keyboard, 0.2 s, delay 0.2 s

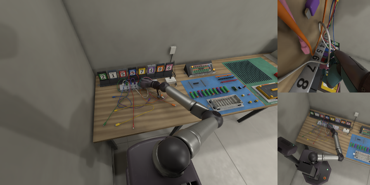R 27 712 677, -26 38 89, -96 -2 -28, 4, tips 14 34 106, 18 59 108, 7 45 63, -10 43 55, -22 42 50. Base. Camera 762, 0 79 61, 100 0 0

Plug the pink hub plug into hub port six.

> r1 z9 thumb 1 -5 0 index -1 5 0 middle 0 -1 3 ring 0 -1 2 little 0 -1 1
